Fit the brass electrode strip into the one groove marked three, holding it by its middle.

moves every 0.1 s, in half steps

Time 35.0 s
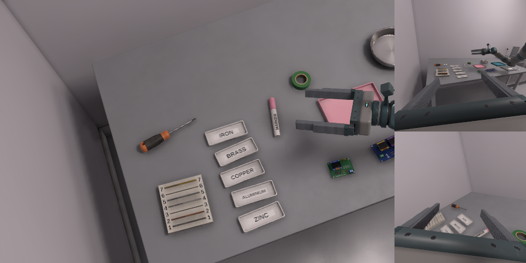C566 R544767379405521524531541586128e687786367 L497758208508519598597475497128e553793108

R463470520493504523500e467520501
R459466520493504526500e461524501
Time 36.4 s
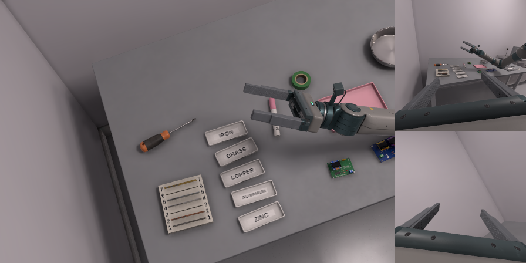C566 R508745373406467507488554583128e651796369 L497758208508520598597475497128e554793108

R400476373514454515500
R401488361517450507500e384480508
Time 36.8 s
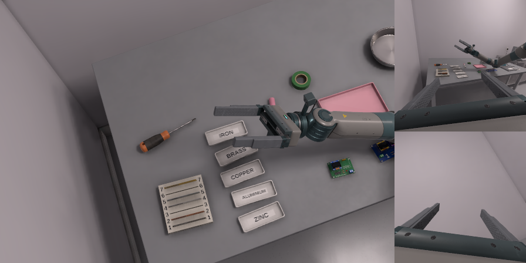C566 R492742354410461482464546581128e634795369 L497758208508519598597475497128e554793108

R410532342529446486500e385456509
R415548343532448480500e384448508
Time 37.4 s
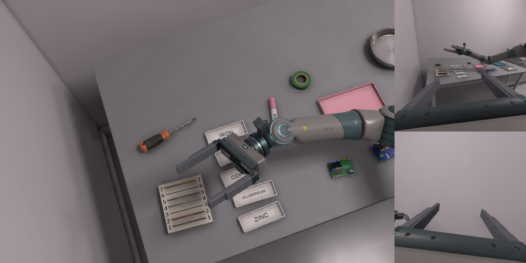C566 R474753322419482444442536573128e608784370 L497758208508519598597475497128e554793108

R447610428547474450500e402420501
R453612454551480449500e409416500
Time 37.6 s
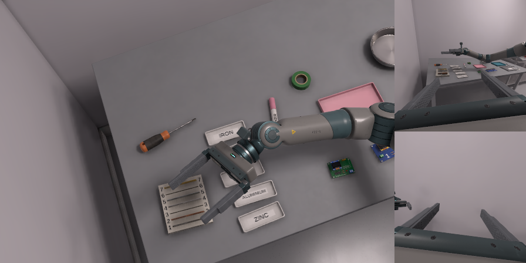C566 R468763313425502434439534571128e601779370 L497758208508519598597475497128e554793108

R459610480551488449500e414416497
R465604506552496448500e420414496
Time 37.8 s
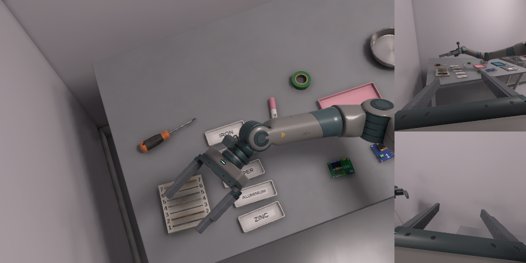C566 R464771310429520432440533573128e594773370 L497758208508519598597475497128e554793108

R470596530552502450500e428416493
R473584551551510453500e434416492
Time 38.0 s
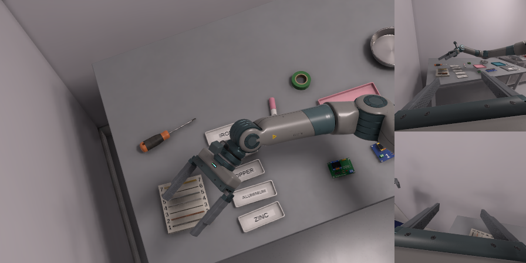C566 R461779311434538436443530577128e589767370 L497758208508519598597475497128e554793108

R478572569550514456500e439420489
R481558580548518461500
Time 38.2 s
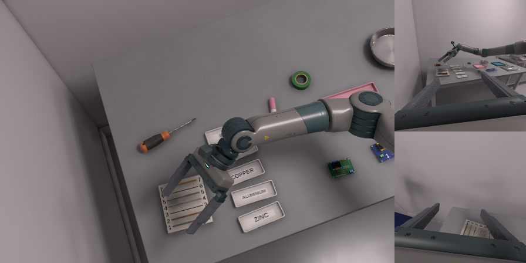C566 R459786315437554443449527582128e585761369 L497758208508519598597475497128e554793108

R486544589545520465500
R489530592542522468500
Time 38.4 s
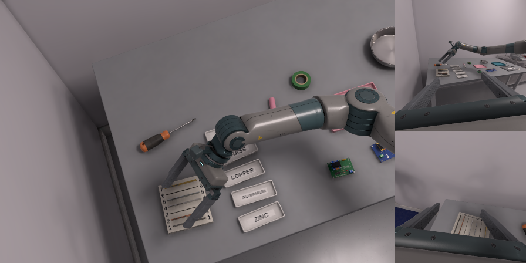C566 R458790321441566453455521587128e581755369 L497758208508519598597475497128e554793108

R492518593538524473500
R495508589536524478500
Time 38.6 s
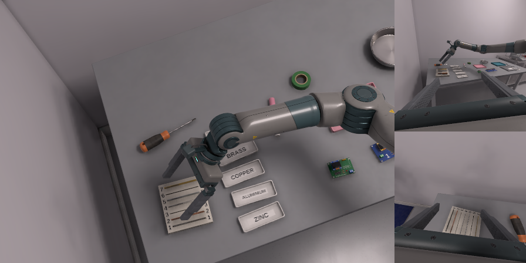C566 R457792329444574464462515591128e578750368 L497758208508519598597475497128e554793108

R497502581532522482500
R499496572526520485500
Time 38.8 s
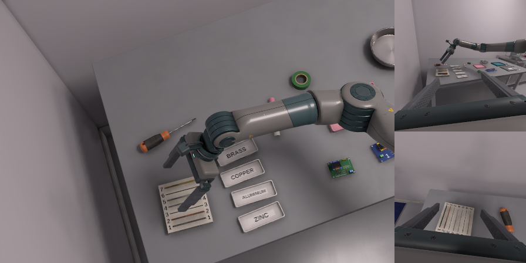C566 R456792335446580474468509594128e577747368 L497758208508519598597475497128e554793108

R500494560521516488500
R501494548516514492500
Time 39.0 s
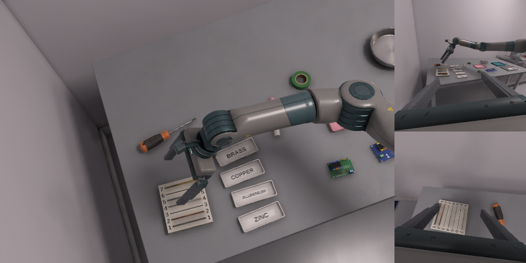C566 R456792340448583482473504596128e575744367 L497758208508519598597475497128e554793108

R502494532511510495500
R503496521
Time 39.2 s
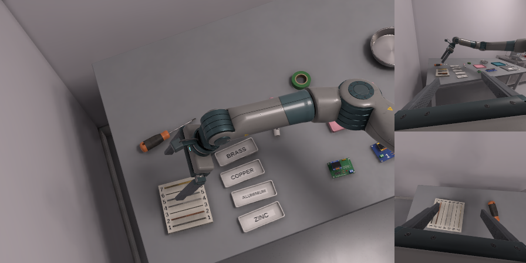C566 R456792343449585486476501597128e575742367 L497758208508519598597475497128e554793108

R503496510
hold
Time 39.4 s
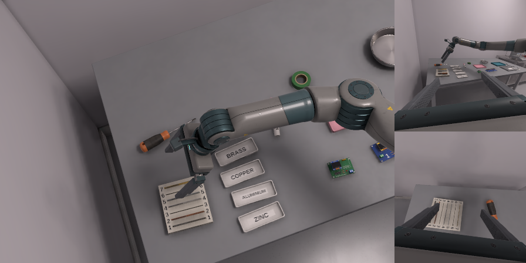C566 R456792344449585488477501597128e574742367 L497758208508519598597475497128e554793108

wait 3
R504496500
R506496499
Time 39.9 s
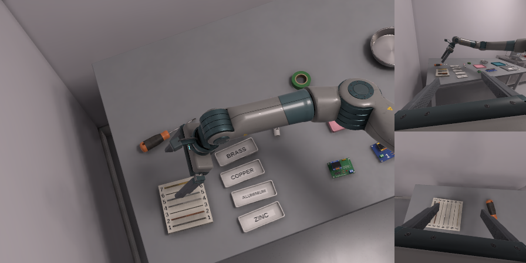C566 R456792344449585488477500597128e574742367 L497758208508519598597475497128e554793108

hold
hold
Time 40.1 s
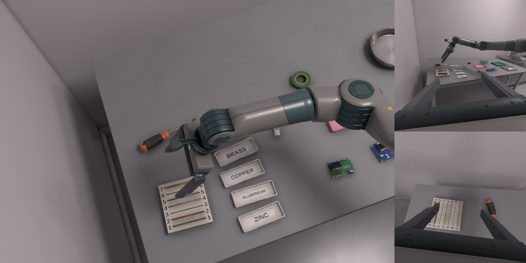C566 R456791344449585488477500597128e575742367 L497758208508519598597475497128e554793108

hold
R503512501500500500460
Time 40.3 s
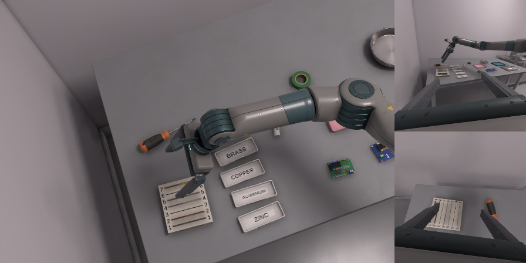C566 R456791344449585488477500597128e575742367 L497758208508519598597475497128e554793108

R503530501501500502460
R504550503501500502460
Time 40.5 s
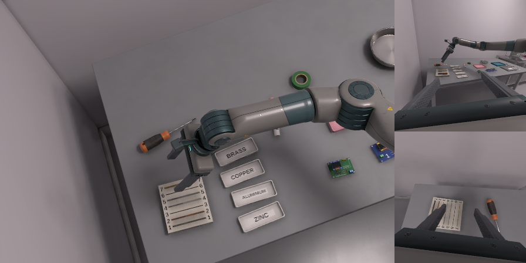C566 R456794344449585488477500597088e575742367 L497758208508519598597475497128e554793108

R504562503501500502460
R504564503500500500460
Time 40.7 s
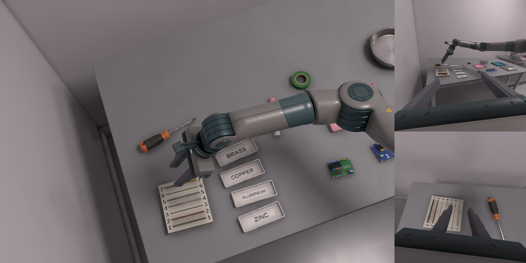C566 R456799344449585488477500597036e575745367 L497758208508519598597475497128e554793108

R503562501500500500462
R503550501
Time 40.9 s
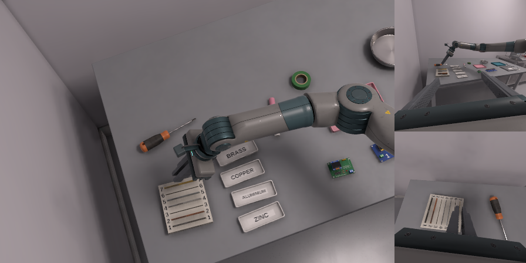C566 R456803344449585488477500597009e575747366 L497758208508519598597475497128e554793108

R504538500
hold
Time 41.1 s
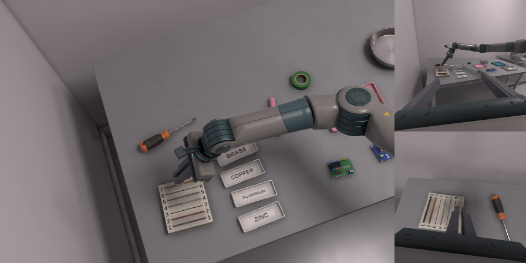C566 R456807344449585488477500597009e575749366 L497758208508519598597475497128e554793108

hold
R502502499
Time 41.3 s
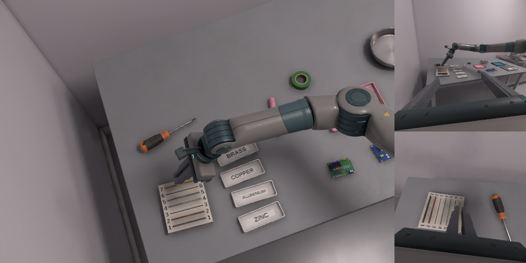C566 R457807344449585488477500597009e576750366 L497758208508519598597475497128e554793108

R502500499
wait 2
R497508499502498499500
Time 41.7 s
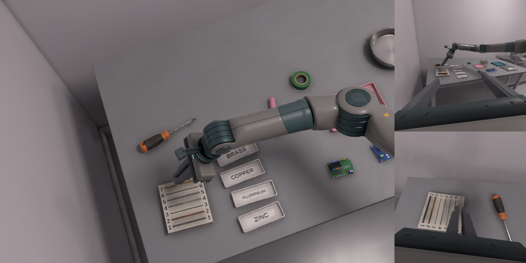C566 R456807344449585488477500597009e575750366 L497758208508519598597475497128e554793108

R495516498
R492528497
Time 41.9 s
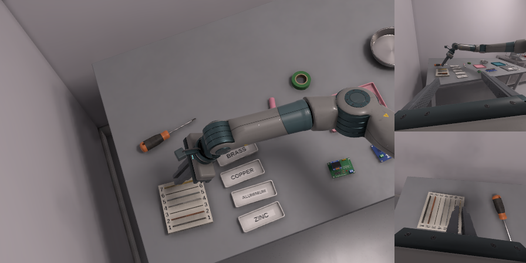C566 R456808344449585488477500597009e575750365 L497758208508519598597475497128e554793108

R495536498
R497540499
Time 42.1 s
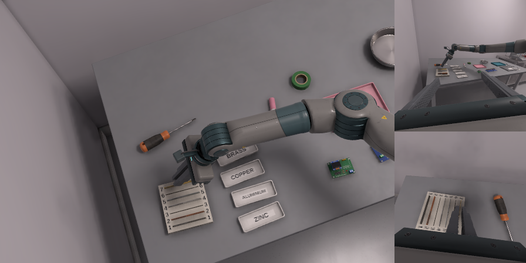C566 R455811344450586488476499597009e574751364 L497758208508519598597475497128e554793108

R501540502
R501534502
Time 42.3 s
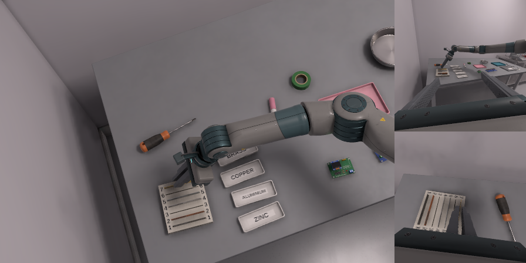C566 R455814344450586488476499597009e574753363 L497758208508519598597475497128e554793108

R503526501
R503518501
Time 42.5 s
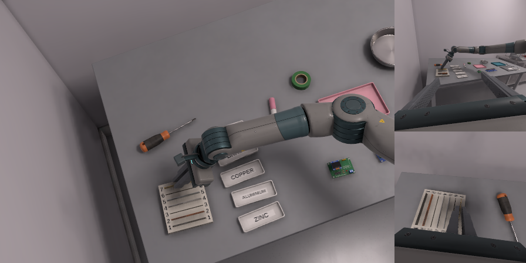C566 R455816344450586488476499597009e574754363 L497758208508519598597475497128e554793108

hold
hold
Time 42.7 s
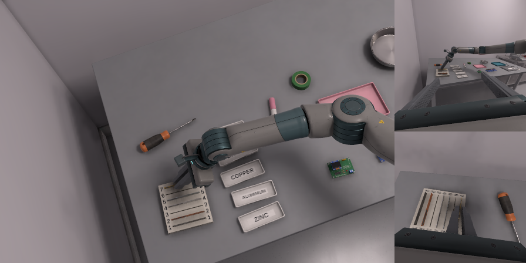C566 R455818344450586488476499597009e574755362 L497758208508519598597475497128e554793108

hold
hold
R502496499500500500491
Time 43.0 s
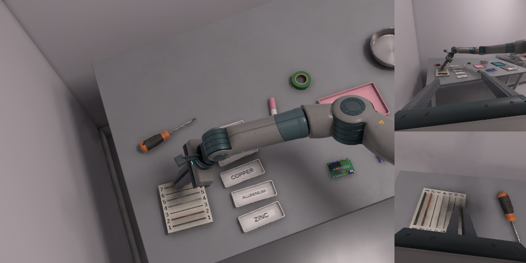C566 R455818344450586488476499597009e574755362 L497758208508519598597475497128e554793108

hold
hold
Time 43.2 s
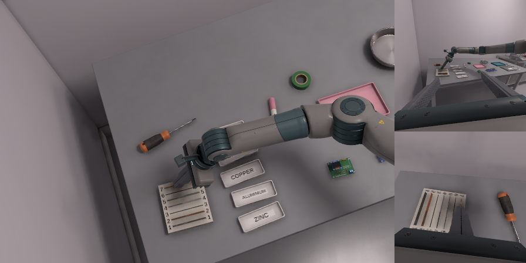C566 R455818344450586488476499597000e574755362 L497758208508519598597475497128e554793108

R503498501
R503496501
R503492501
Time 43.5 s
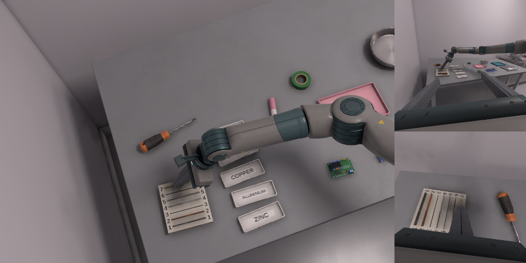C566 R455818344450586488476499597000e574755362 L497758208508519598597475497128e554793108

R504484500
R504474500
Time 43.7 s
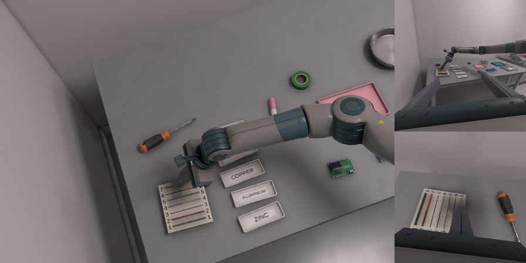C566 R455818344450586488476499597000e574754362 L497758208508519598597475497128e554793108

R504466498
R504460494
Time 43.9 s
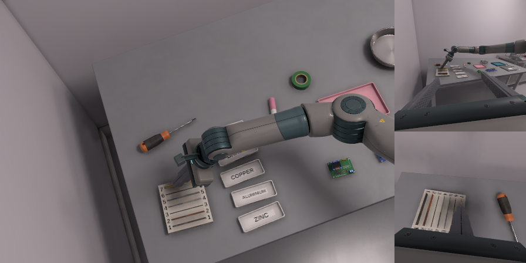C566 R455816344450586488476499597000e574753363 L497758208508519598597475497128e554793108

R509462473
R517466443
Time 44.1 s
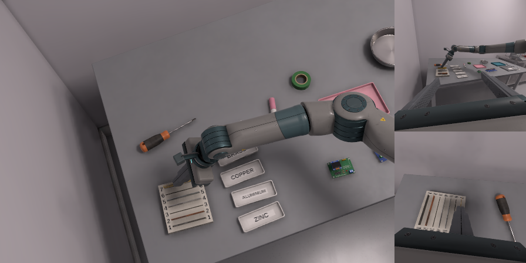C566 R455813343450586488477499597000e574752363 L497758208508519598597475497128e554793108

R523478415
R528490397
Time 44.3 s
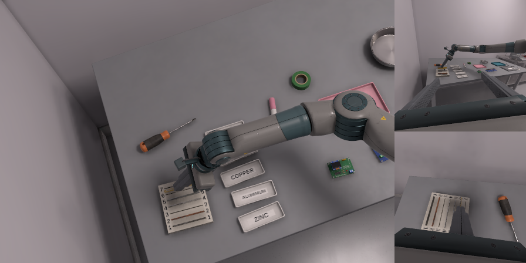C566 R456810338450586488476499597000e574752364 L497758208508519598597475497128e554793108

R526504407
R520516430
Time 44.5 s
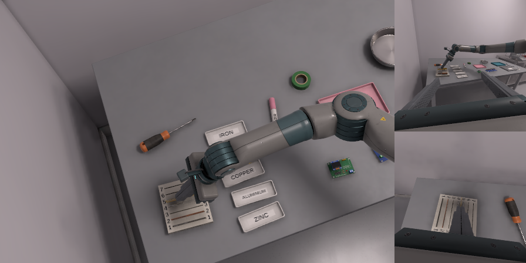C566 R458810330449586489477499597000e574752363 L497758207508519598597475497128e554793108

R514524460
R508526480
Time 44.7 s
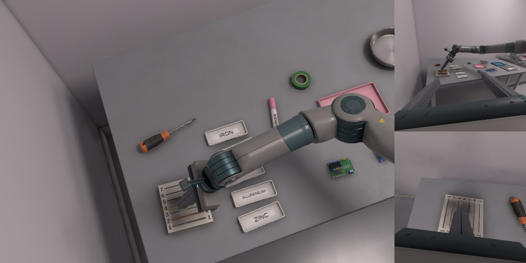C566 R459812325449586489477499597000e574753363 L497758207508519598597475497128e554793108

R505522493498498501500
hold
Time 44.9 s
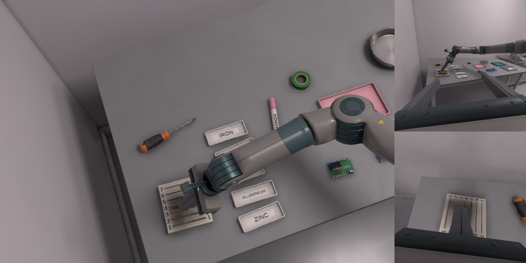C566 R460814325450586488477499597000e574755362 L497758208508519598597475497128e554793108

hold
hold
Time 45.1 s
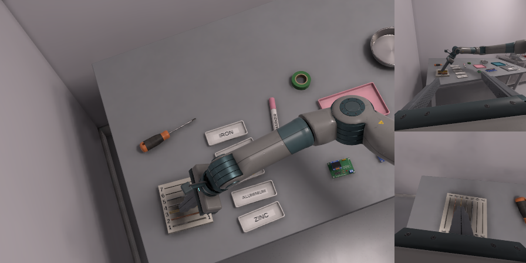C566 R460815324450585488476499597000e574755362 L497758208508519598597475497128e554793108

hold
R503500501
R503502501
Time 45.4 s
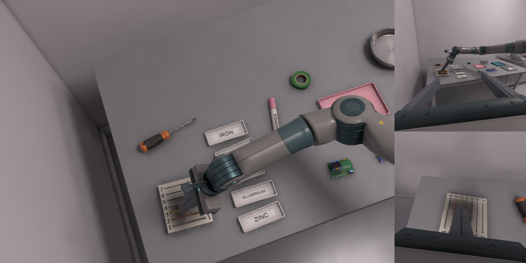C566 R460815324449585488476500597000e574755362 L497758208508519598597475497128e554793108

R503506501
R503508501
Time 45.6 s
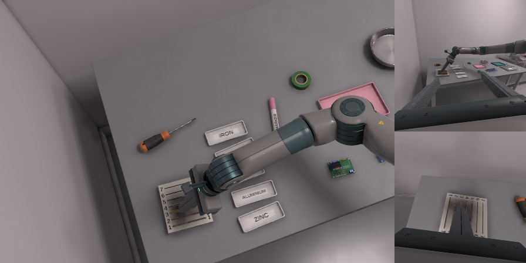C566 R460816324449585488476500597000e574755362 L497758208508519598597475497128e554793108

R503510501
R503510501
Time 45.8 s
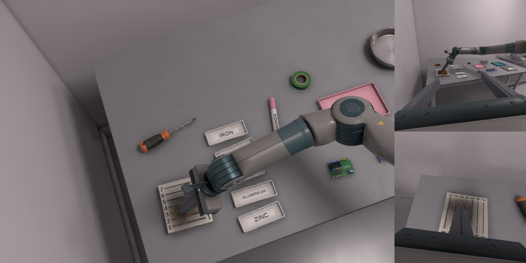C566 R460817325449585488476500597000e574756362 L497758208508519598597475497128e554793108

R503510501
R503510501
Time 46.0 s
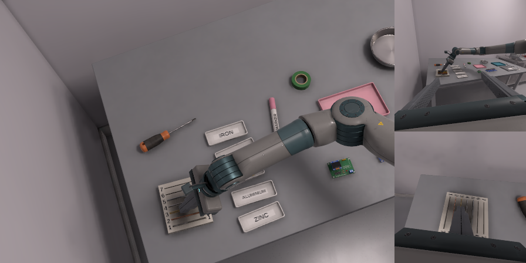C566 R460817325449585488476500597000e574756362 L497758208508519598597475497128e554793108

hold
hold
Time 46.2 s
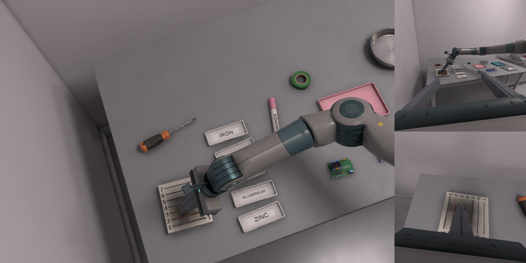C566 R460818325449585488476500597000e574757362 L497758208508519598597475497128e554793108

hold
hold
R503498501500500500510
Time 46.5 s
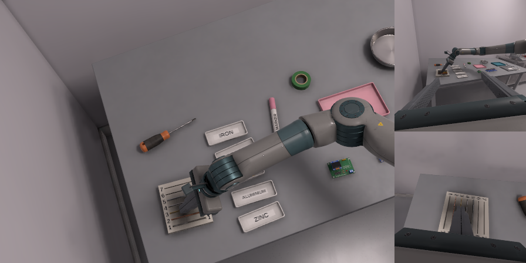C566 R460818325449585488476500597000e574757362 L497758208508519598597475497128e554793108

R503498501500500500509
hold
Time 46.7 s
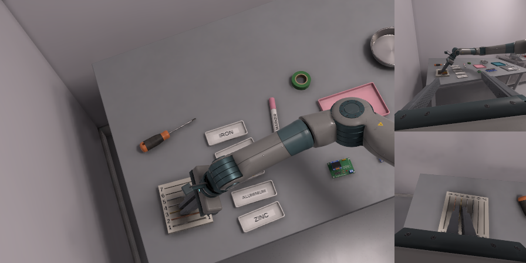C566 R460818325449585488476500597008e574757362 L497758208508519598597475497128e554793108

hold
R503492501
R503482501
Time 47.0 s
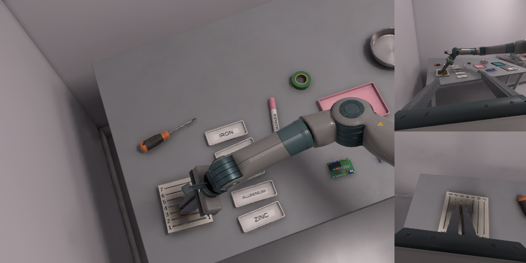C566 R460818325449585488476500597008e574757362 L497758208508519598597475497128e554793108

R504460500
R505436502
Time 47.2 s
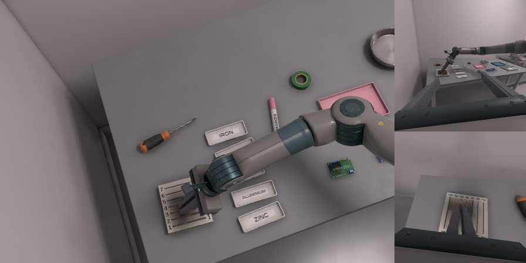C566 R460816325449585488476500597008e574756362 L497758208508519598597475497128e554793108

R512408503
R522386505e505442524
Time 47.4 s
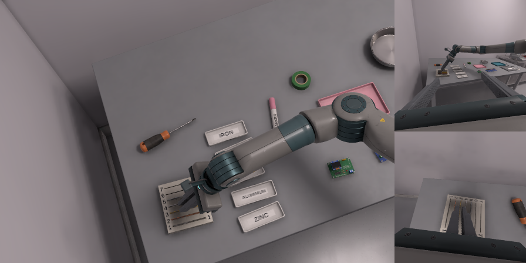C566 R460809325449585488476499597008e574753363 L497758208508519598597475497128e554793108

R536374509500500500540e514434533
R549372514500500500540
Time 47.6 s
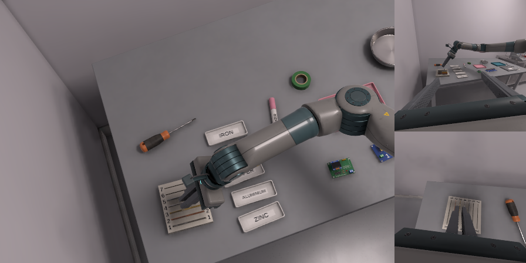C566 R463799325449585488476499597025e575748366 L497758208508519598597475497128e554793108

R555386513500500500540
R556410515500500500540
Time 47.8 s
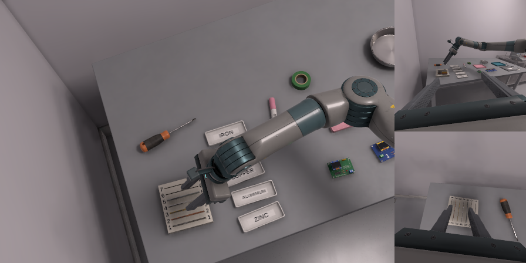C566 R467790326449585488476499597063e578744369 L497758208508519598597475497128e554793108

R545438511500500500540
R530464507499500498540
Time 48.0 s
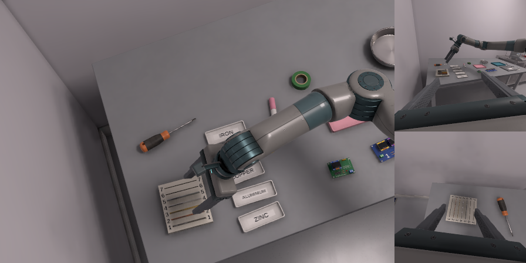C566 R470786327449585488476499597089e580741372 L497758208508519598597475497128e554793108

R517484503499500498539
hold
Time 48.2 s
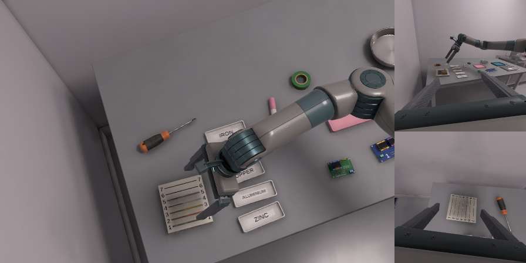C566 R471785327449585488476499597128e581740373 L497758208508519598597475497128e554793108

hold
hold
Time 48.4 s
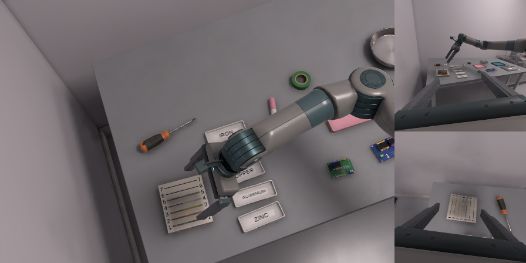C566 R471785327449585488476499597128e581740373 L497758208508519598597475497128e554793108

hold
hold
